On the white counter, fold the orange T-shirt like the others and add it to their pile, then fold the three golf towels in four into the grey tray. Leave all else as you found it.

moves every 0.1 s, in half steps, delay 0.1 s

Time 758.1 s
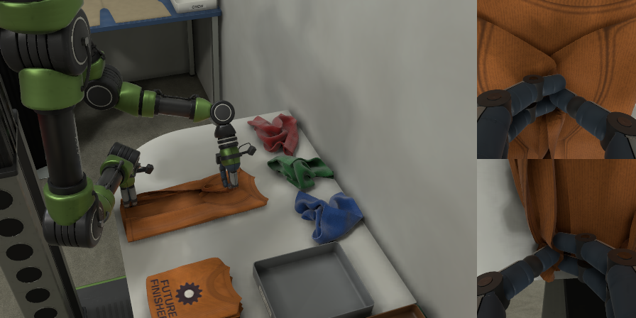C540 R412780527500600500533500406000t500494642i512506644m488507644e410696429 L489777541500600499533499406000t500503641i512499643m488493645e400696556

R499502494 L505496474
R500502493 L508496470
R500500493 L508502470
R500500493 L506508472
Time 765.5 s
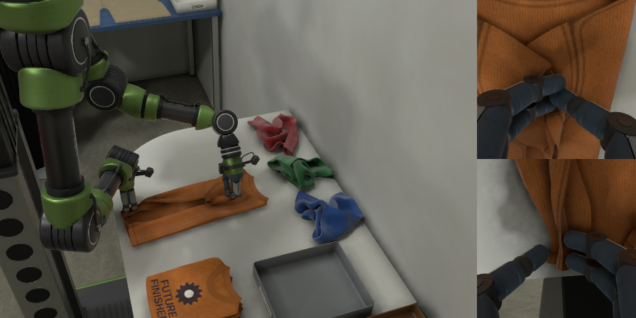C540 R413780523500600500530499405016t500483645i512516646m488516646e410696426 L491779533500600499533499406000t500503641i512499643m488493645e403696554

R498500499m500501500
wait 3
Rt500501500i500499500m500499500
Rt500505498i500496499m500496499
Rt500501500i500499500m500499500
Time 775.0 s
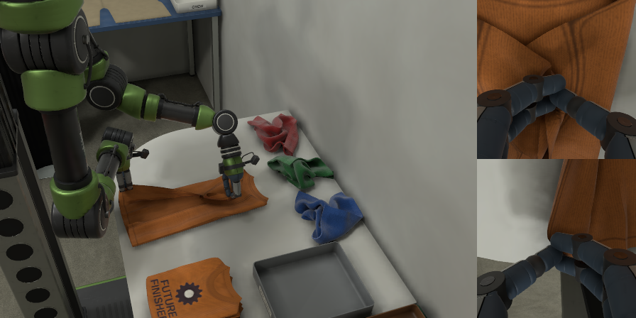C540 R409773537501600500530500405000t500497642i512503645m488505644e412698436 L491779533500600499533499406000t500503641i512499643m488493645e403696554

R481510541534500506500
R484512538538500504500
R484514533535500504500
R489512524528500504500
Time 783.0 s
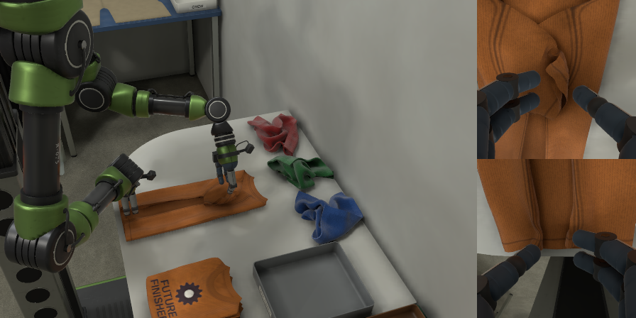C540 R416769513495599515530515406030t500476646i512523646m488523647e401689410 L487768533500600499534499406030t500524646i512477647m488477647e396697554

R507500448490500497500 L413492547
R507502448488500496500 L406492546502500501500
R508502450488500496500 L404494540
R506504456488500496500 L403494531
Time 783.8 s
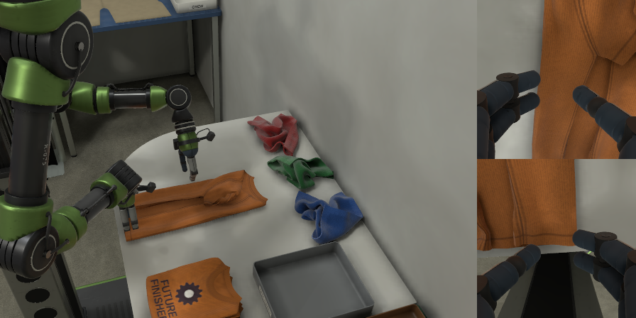C540 R418770498499600502530502405030t500476646i512523646m488523647e395685404 L456766545500600500534500406030t500524646i512477647m488477647e367698554

R498504496 L404502477
R497506500 L398504472
R497506500 L395506470
R497506500i500499500m500499499 L393508468
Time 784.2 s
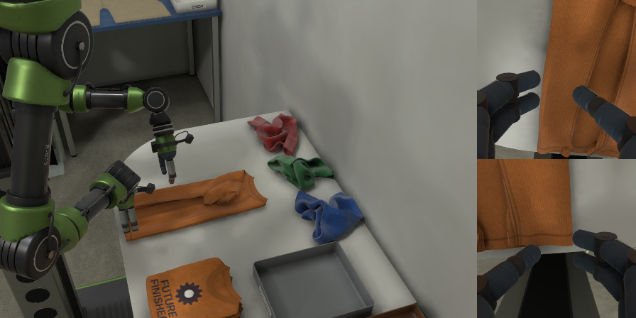C540 R418770497500600501530500405030t500476646i512523646m488523647e396685404 L440766541500600500533500406030t500524646i512477647m488477647e352695554

R498508499 L395510470
R498508499 L399510470
R498510499 L408512472
R497510500t500501499 L418512475i500501500
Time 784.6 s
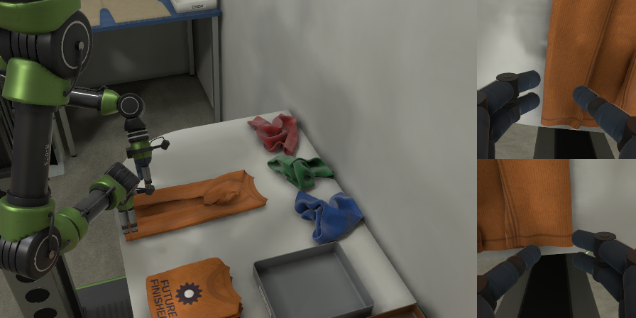C540 R418771497501600501530500405029t500476646i512522646m488522646e396685404 L425768537500600500533500406030t500524646i512477647m488477647e336688557

R499510502 L431516478
R499510502 L443518479500502500500t500499500m500501500
R500510500 L456522481500504500500
R500510500m500501500 L465522483i500501500
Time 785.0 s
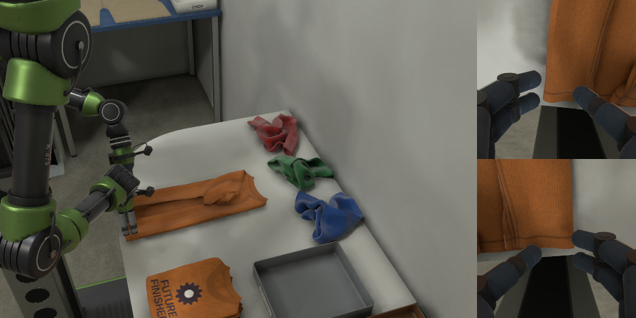C540 R417773497501600501530500405028t500477645i512522646m488522646e397686404 L412771533500600500533500406029t500524646i512478647m488477647e328683566

R500510500t500503500i500498500m500498500 L474522485
R500508500t500499500i500501500m500501500 L480520487498502499500
R500506500t500504499i500497500m500497500 L487516490
R500504500t500499500i500500501m500500501 L492512494500502500500
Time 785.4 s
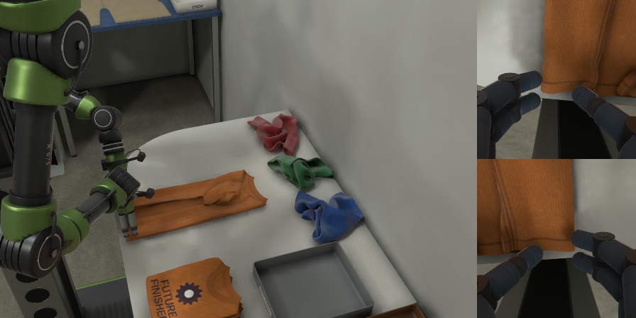C540 R417775497501600501530500405026t500478645i512522646m488522646e397686405 L407774530501600500531500405028t500523646i512478647m488478647e328682573

hold
Rt500498501i500501500
hold
hold
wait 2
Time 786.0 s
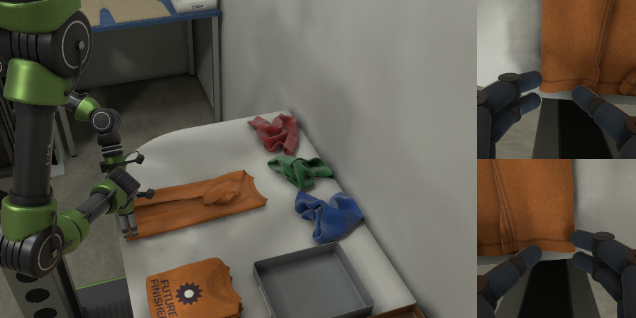C540 R417775497501600501530500405027t500478646i512522646m488522647e397686405 L407775530501600500531500405028t500523646i512478647m488478647e329682575

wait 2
R500506500497500500500 L503506500
R502512501 L502512497
R500518503 L502518497502500501500
R501520506498500499500 L502522497
R501522506498500499500 L505522496
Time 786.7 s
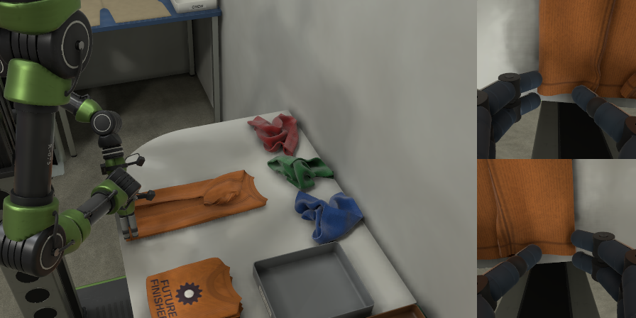C540 R417777497500600499530499405027t500478646i512522646m488522647e398687406 L407777530500600501531501405028t500523646i512478647m488478647e330682576

R501524506 L502524497502500501500
R499522504497500500500 L502522497
R500518503 L502520497503500500500
R500512503498500499500
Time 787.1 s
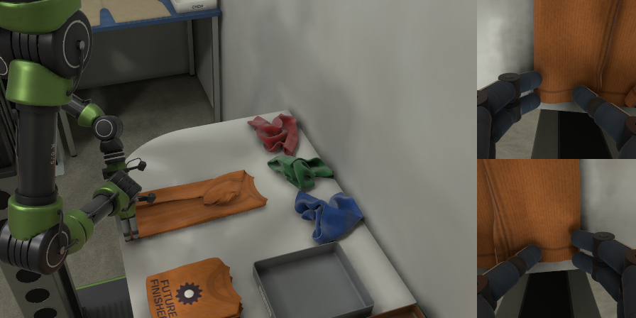C540 R417781498501600498530498405027t500478646i512522646m488521647e399688408 L407781529500600502531502405028t500523646i512478647m488478647e333684576

hold
Rt500499500 L500504500502500501500t500501500
hold
Rt500498501
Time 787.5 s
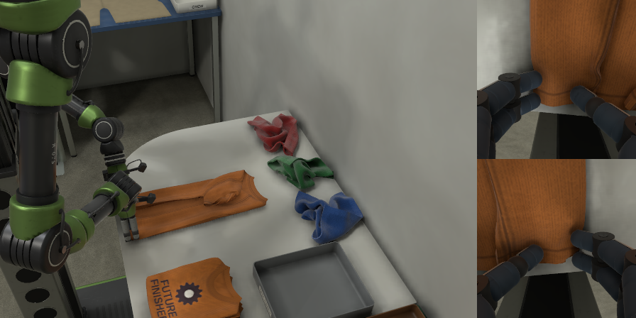C540 R417782499501600498530498405025t500479645i512521646m488522647e400688409 L408782529500600502531502405026t500521645i512478647m488478647e334684577

Rt500497501 L499504502t500502501
R500504500t500501500i500499500m500497499 Lt500499500i500502500m500503499
Rt500506498i500495499m500493498 L500504500t500494498i500506498m500507498
R500504503t500512496i500490497m500488496 L501504498t500486495i500512496m500513496
R500504503t500519492i500484494m500484494 L500504497t500479491i500517494m500517494
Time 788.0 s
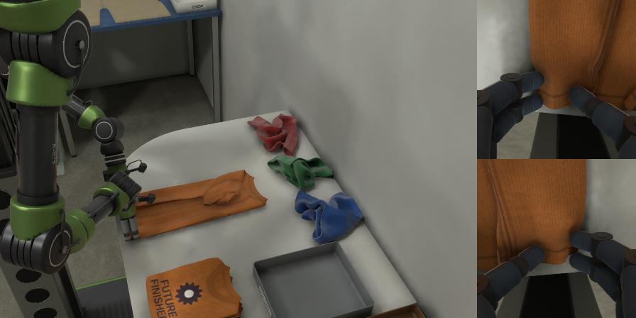C540 R417782499501600498530498405019t500482644i512519646m488517646e400688409 L408782528500600502531502405019t500518644i512482646m488482646e334685577

R499502504t500520491i500483494m500484494 L501502496t500479490i500517493m500517493
Rt500512495i500489497m500490497 Lt500488495i500511496m500511496
R499500504t500507499i500493499m500493499 L501500496t500492498i500508498m500509498
R498500503t500503500i500496500m500496500 L501500496t500495499i500506499m500507498
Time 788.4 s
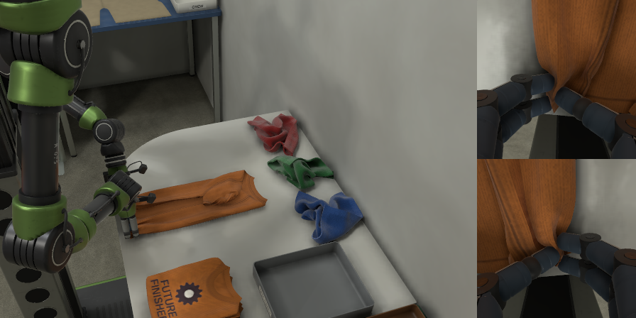C540 R417782499501600498530497405000t500494639i512509643m488508643e401689409 L408783528500600503531503405000t500507640i512490643m488490643e335685578

R498502503 L501500496t500492497i500508498m500509497
R498502503t500501501i500497500m500497500 L502500497t500494498i500507498m500507497
Rt500499501i500499500m500499500 Lt500497500i500504499m500505499
Rt500498502i500500501m500501501 L501502498t500499501i500502500m500503500
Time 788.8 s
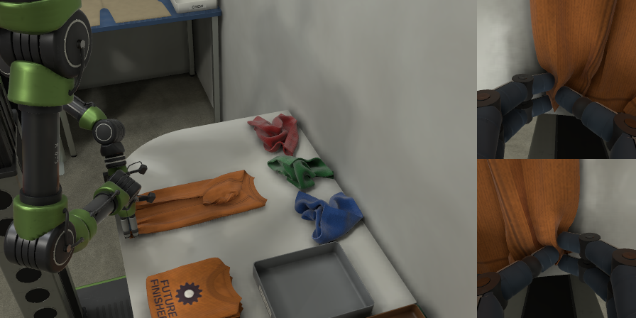C540 R417782500501600498530497405000t500493642i512509645m488508644e401689409 L408782527500600503531503405000t500507641i512490644m488490644e336685578

Rt500497502 Lt500501501i500501500m500502500
Rt500497502i500501500m500501501 Lt500501501i500501500m500501500
R499502502t500496502i500501500m500502501 L501502498t500502501i500500501m500501500
Rt500496502i500502501m500502501 Lt500506503i500497501m500498501
Rt500495502m500503501 L501502498t500501501i500501500m500502500
R500504503t500495503 Lt500495498i500506498m500506498
Rt500494503 Lt500492497i500508497m500508497
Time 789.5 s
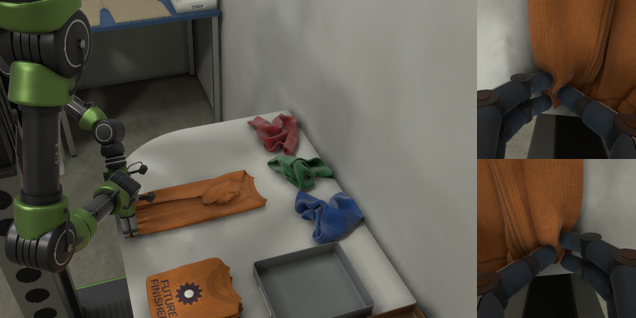C540 R417782500501600498530497405002t500491643i512511646m488511646e402689410 L408782527500600503531503405003t500509643i512489646m488490646e336685578

Lt500491496i500509496m500509496
Rt500501500i500497499m500496499 L500502500t500490495i500510496m500510496
Rt500507497i500492497m500491497 Lt500491496i500509496m500509496
Rt500510495i500490496m500489495 L500502500i500508497m500508497
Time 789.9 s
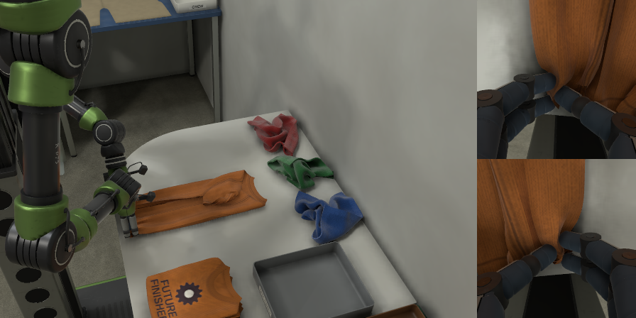C540 R417782501501600498530498405001t500492643i512510646m488510646e402689410 L408783527500600503531503405000t500507642i512491645m488493645e336685578

Rt500507497i500492497m500492497 Lt500492497
Rt500508497i500492497m500492497 Lt500490495i500510496m500510496
Rt500513494i500488495m500488495 L500502497t500484491i500515493m500514493
R500504500t500517491i500485493m500485493 Lt500481489i500517492m500517492
Rt500522486i500480490m500480490 Lt500478487i500520490m500519490
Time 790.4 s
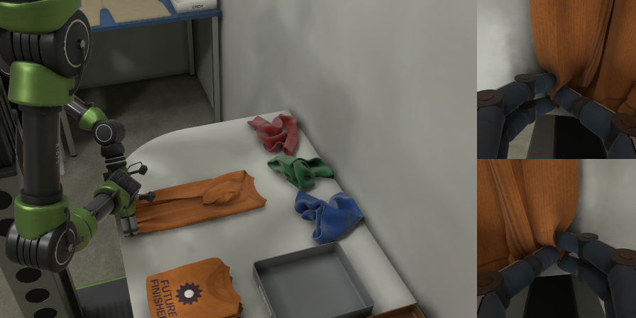C540 R417782501501600498530498405000t500494643i512508645m488507645e402689410 L408783527500600503531503405000t500506642i512492645m488493645e337685579

Rt500523485i500479489m500480489 L500504500t500478486m500520489
Rm500480489 Li500520489
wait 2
R503494500 L503492502
R506482499 L505482504
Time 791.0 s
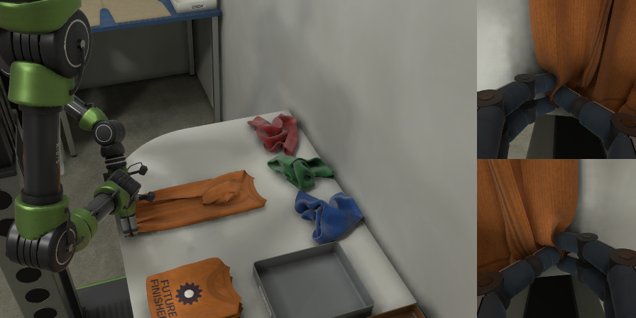C540 R417782501501600498530498405000t500495642i512507645m488506645e402689410 L408783527500600503531503405000t500505642i512492645m488494645e337685579

R508472499 L506472505
R510466500 L508468506
R510466500 L508466506
R510468500 L506468505
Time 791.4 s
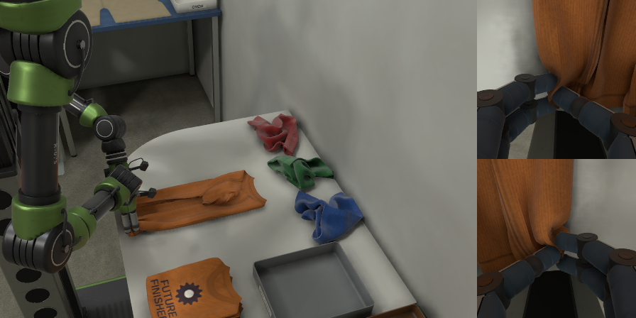C540 R418778501501600498530497405000t500495642i512507645m488506645e400689409 L410778527500600503531503405000t500505641i512492645m488495644e335685578

R506478499 L505476504
hold
hold
hold
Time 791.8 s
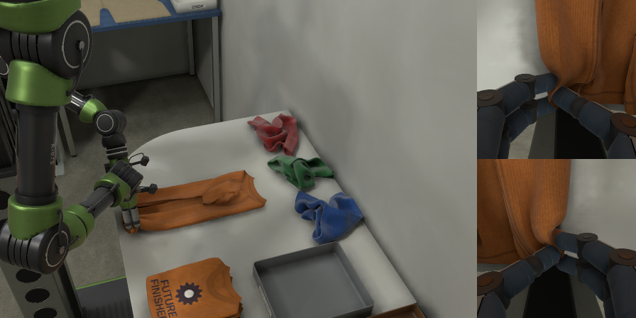C540 R419775501501600498530497405000t500495642i512507645m488506645e399688408 L410775528500600503531503405000t500505641i512492645m488495644e333684576

hold
R504496501 L503496502
R507490500 L506490505
R516480499 L511482509
R523474500 L516474515
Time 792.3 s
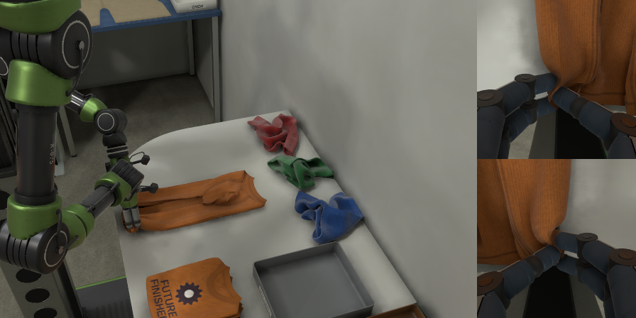C540 R420774501501600498530497405000t500495642i512507645m488506645e398688409 L411774528500600503531503405000t500505641i512492645m488495644e333684576

R530466500 L524468518
R536464502 L529464522
R539462505 L533462523
R542462505 L536462525
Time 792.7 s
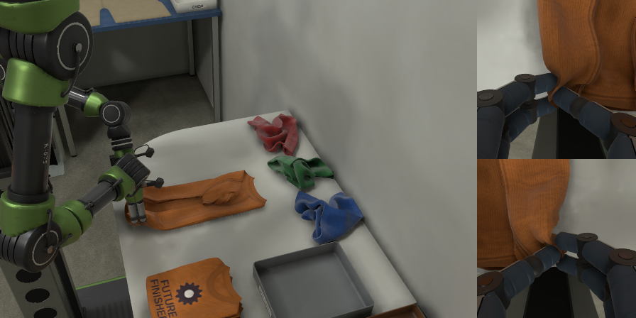C540 R425768501501600498530498405000t500495642i512507645m488506645e394688410 L415769531500600503531503405000t500505641i512492645m488495644e331684570

R545462507 L539462525
R547464508 L542464525
R548464509 L545464524498500499500
R550466511502500501500 L545466524
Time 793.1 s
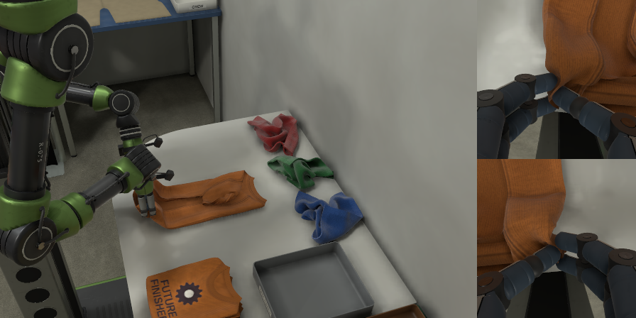C540 R432762502501600498530498405000t500495642i512507645m488506645e390689415 L421762535500600502531502405000t500505641i512492645m488495644e332686562

R553466513504500501500 L549466525497500498500
R556468513 L552468525496500499500t500479487
R559468515504500501500 L555468527496500499500
R561470516503500502500 L558470527496500499500
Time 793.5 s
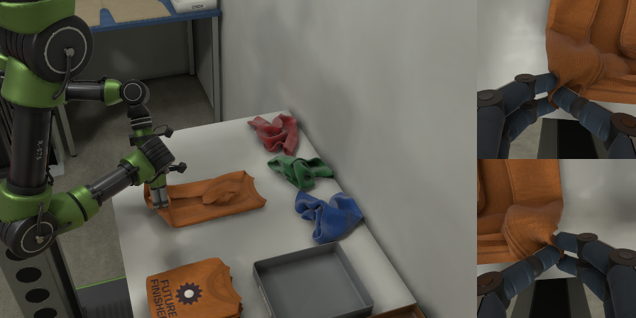C540 R441757504501600500530500405000t500495642i512507645m488506645e388692423 L429757539500600500531500405000t500505641i512492645m488495644e337689556

R559472518504500501500 L556472525496500499500
R555476517504500501500 L553476523
R544480511 L541480519497500498500
R533486510 L530486513
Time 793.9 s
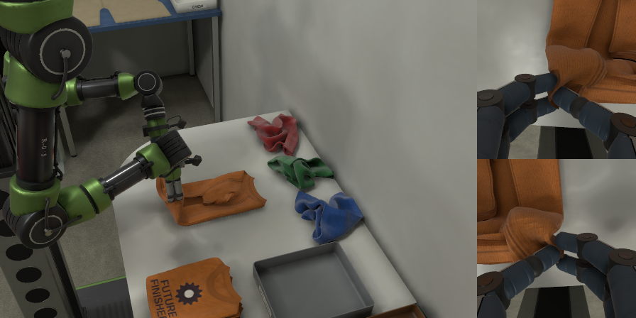C540 R451752507500600503530503405000t500495642i512507645m488506645e391694431 L439752543501600498531498405000t500505641i512492645m488495644e346693552

L517490508
R508496503500500500500
hold
hold
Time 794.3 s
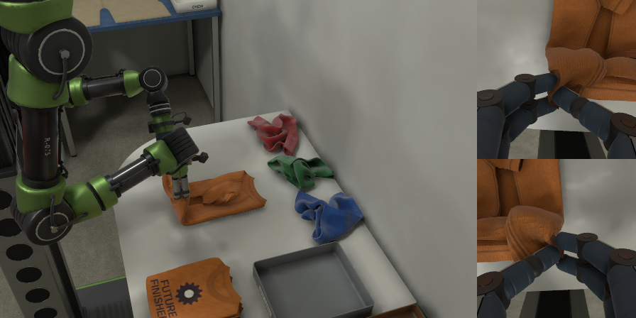C540 R454751508500600503530503405000t500495642i512507645m488506645e393695434 L442751544502600497531497405000t500505641i512492645m488495644e350694551

L500500500
hold
R501500498 L502500501
R506500502 L506500502499500502500
R515500504500500503500 L514500505
R525498510499500504500 L525500510499500504500
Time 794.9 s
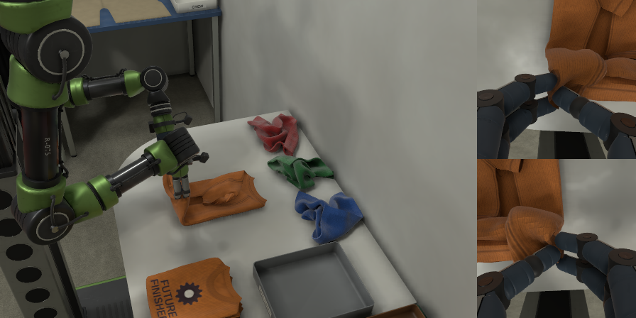C540 R454751508499600503530503405000t500495642i512507645m488506645e393696434 L443751544501600497531496405000t500505641i512492645m488495644e350694551

R536500512498500506500 L535500514498500506500
R545500517497500508500 L547500518497502508500
R552500517497500508500 L551500519497502508500
R555500520498500509500 L554502521498500509500
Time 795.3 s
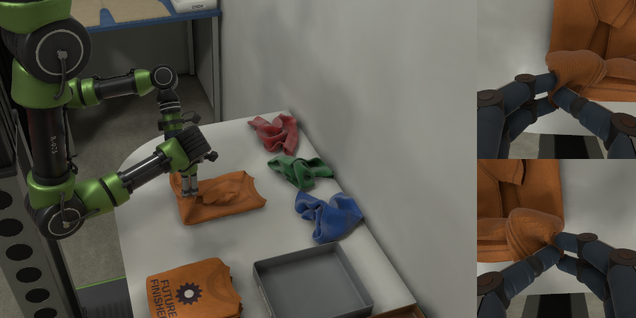C540 R459751510496600502530503405000t500495642i512507645m488506645e398697439 L447751546499600496531496405000t500505641i512492645m488495644e358696552

R555502520497500510500 L554502521497500510500
R555504520497500510500 L556504523497500510500
R555510520496500512500 L556510523496500512500
R557516521495500514500 L556516523495500514500
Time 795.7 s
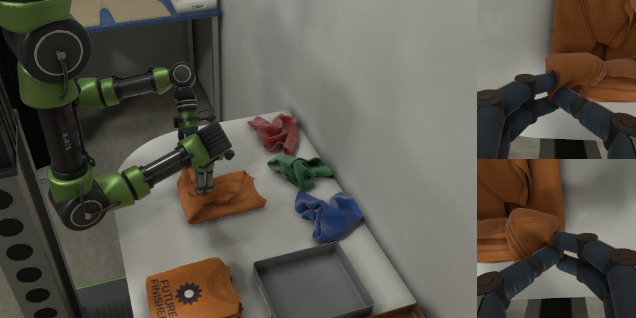C540 R469751513491600501530503405000t500495642i512507645m488506645e408699447 L457752550493600494531496405000t500505641i512492645m488495644e370698554

R557524521495500514500 L556524523496500515500
R557530521495500514500 L556530523496500515500
R555536520495500516500 L554536521495500516500
R554538521495498516500 L553538520495500516500
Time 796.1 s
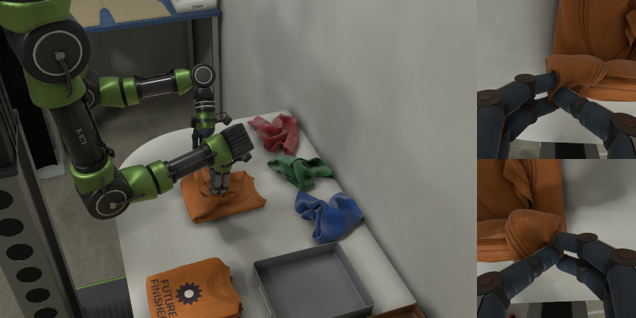C540 R479756517482598497530503405000t500495642i512507645m488506645e420698455 L467756554483598491531497405000t500505641i512492645m488495644e385699556

R553540520494498518500 L553540520494500518500
R551542519494500518500 L553542520494500518500m500518490
R549544518493500520500 L551544519493500520500
R548546517494500521500 L549546518493500520500
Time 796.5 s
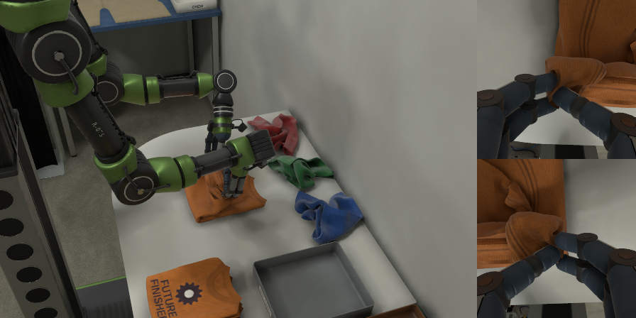C540 R488763520471595494530503405000t500495642i512507645m488506645e434695463 L476763557473595488531497405000t500505641i512492645m488495644e400696560

R543546516494500521500 L545546517493502520500
R539546515494500518500 L539546515494502518500
R530538510495500514500 L529538512496500515500
R521528506495500509500 L520528507497500510500
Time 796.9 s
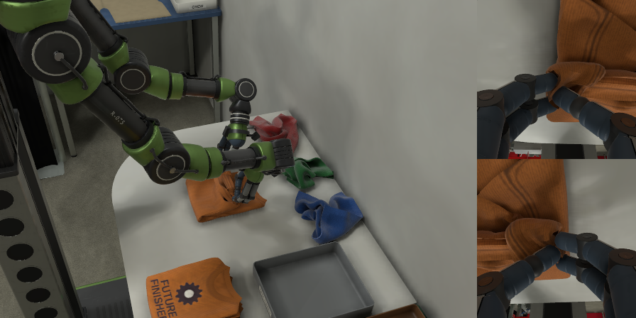C540 R496771523460591491530503405000t500495642i512507645m488506645e451688471 L484771560462591484531496405000t500505641i512492645m488495644e419689565

R510516503498500506500 L509516505498500506500
hold
R498502499 L498502499
hold
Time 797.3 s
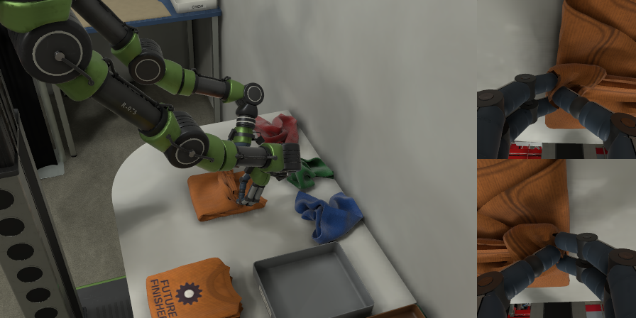C540 R498774524456589489530503405000t500495642i512507645m488506645e462680477 L486774560458589483531496405000t500505641i512492645m488495644e429683568

hold
hold
hold
hold
R497496498
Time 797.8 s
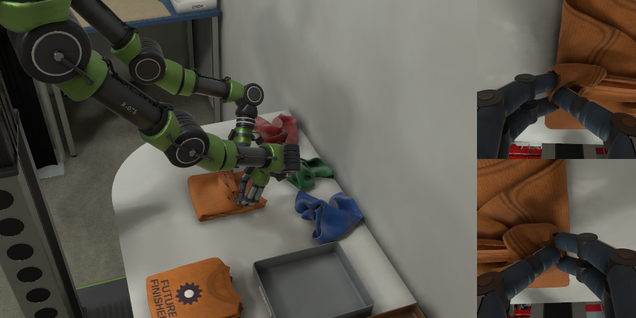C540 R498774524456589489530503405000t500495642i512507645m488506645e462680477 L486774560458589483531496405000t500505641i512492645m488495644e429683568

L496496499
R495496496
hold
hold
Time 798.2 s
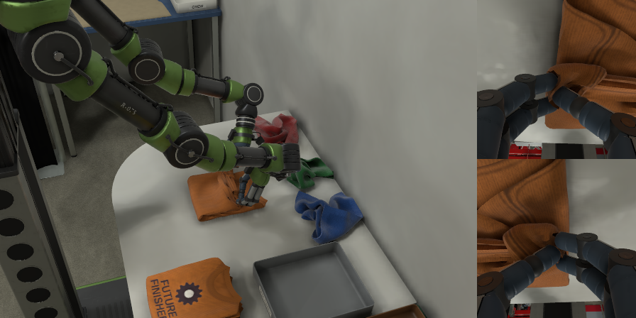C540 R498774523457589490530503405000t500495642i512507645m488506645e462680477 L486774560458589483531496405000t500505641i512492645m488495644e429683568

hold
R498498499t500522486 Lt500481489i500518491m500516492
R501498498t500516491i500486493m500487493 L500500500t500484491i500516492m500514493
R501500498t500502499i500497499m500498499 Lt500489495i500511495m500509496
R501500498t500490503i500507502m500508502 L502500501t500502501i500500499m500498500
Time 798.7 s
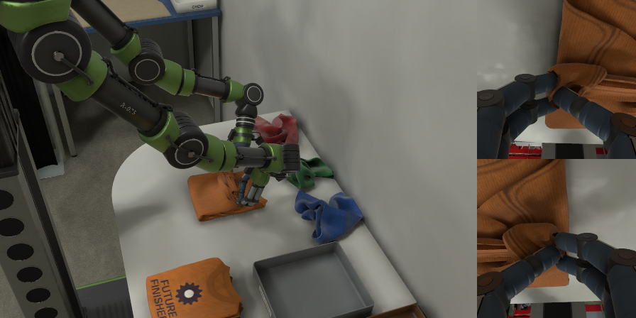C540 R498774523456589489530503405000t500495642i512507645m488506645e462680477 L485774560458589483531496405000t500505641i512492645m488495644e429683568

R501500498t500488504i500509502m500510502 L500500503t500510504i500493502m500490502
R501500498t500488504i500509502m500510502 L500500503t500512504i500492502m500489502
R501500498t500492502i500507501m500507501 Lt500514504i500490502m500488502
R501500498t500496500i500504500m500504500 L502500501t500507501i500494501m500494501
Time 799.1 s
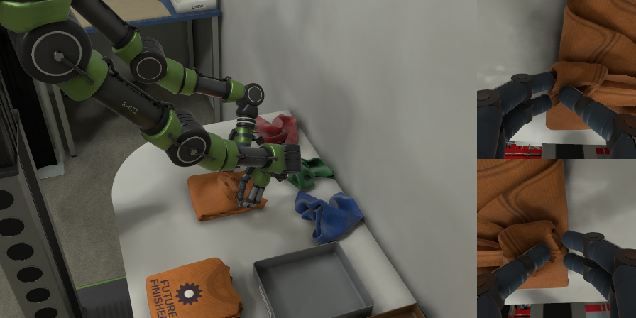C540 R498774523456589489530503405011t500485645i512514646m488513646e463679477 L486775561458589483531496405004t500510644i512489645m488490645e430682568

R501500498t500497500i500504500m500504500 Lt500505500i500495500m500495500
R501500498 L502500501i500497500m500497500
Rt500496500i500504500m500505500 Lt500504500i500495500m500495500
R501498498 L500500503
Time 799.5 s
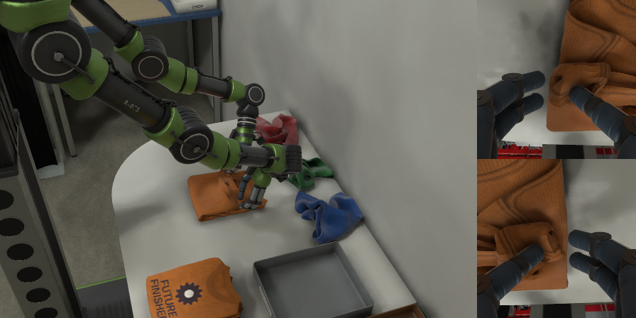C540 R499775523456589489530503405023t500479646i512520647m488520647e465678478 L486775561458589483531496405023t500521645i512481647m488481646e432682569

R501498498500500500500
Rm500501500 Lm500499500
R497498498
hold
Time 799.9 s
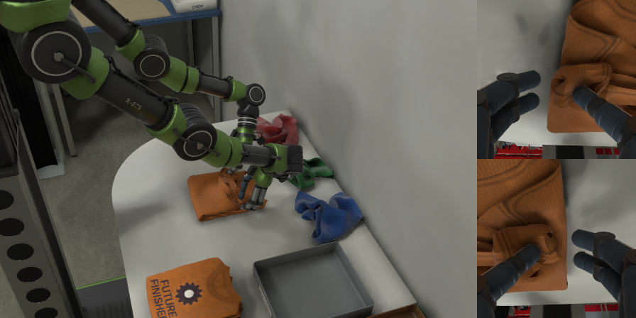C540 R500775523456589489530503405030t500476646i512522647m488523647e466676479 L487775562458589483531496405030t500524646i512477647m488477647e433681569

hold
hold
L497498498
hold
R495496496
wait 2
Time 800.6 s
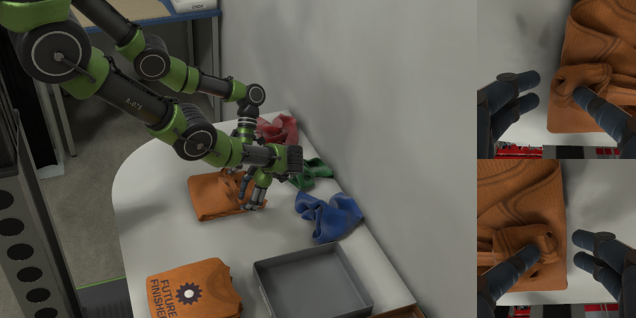C540 R500775523456589489530503405030t500476646i512523647m488523647e466676479 L487775562458589483531496405030t500524646i512477647m488477647e433681569

hold
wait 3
R496494499 L498494499
R496482499e509478505 L498482499e509480502
R496464499e511458506 L497464498e509462502
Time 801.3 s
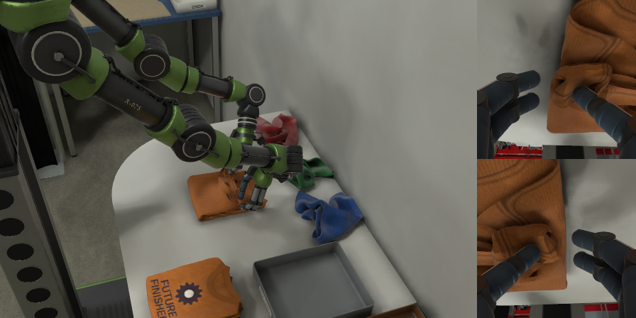C540 R500775523456589489530503405030t500476646i512523647m488523647e466677478 L487775562458589483531496405030t500524646i512477647m488477647e433681569

R498446499e508444503 L496446499e506446502
R497436498e500444500 L496436499e502442501
R495434496e498446499 L496434499e502442501
R497440498e508436503 L497442498e509436502
